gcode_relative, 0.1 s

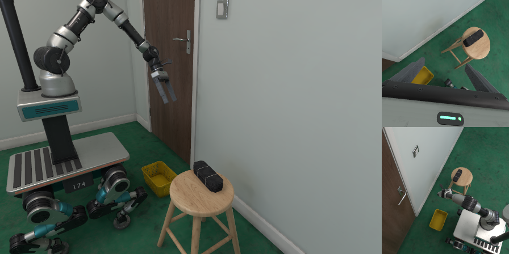R 535 -171 727, 16 -49 -86, -75 -63 21, 125. Camera -41 -1198 1120, 52 74 -43, 82 -57 2

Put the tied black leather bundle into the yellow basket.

G91 G1 X-0.9 Y-20.8 Z-11.1 A-1.8 B-1.7 C-3.4 S121.0
